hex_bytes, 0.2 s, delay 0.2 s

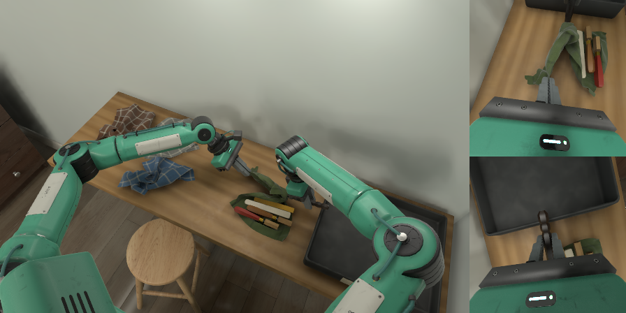R 229 861 469, 36 91 -21, -50 0 -87, 18. L 40 883 594, 64 73 -23, -42 9 -90, 2. Base. Camera 927, 0 80 60, 100 0 0

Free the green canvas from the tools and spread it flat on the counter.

800800800800800800FF87E07FD7E7800800800FFF800800800
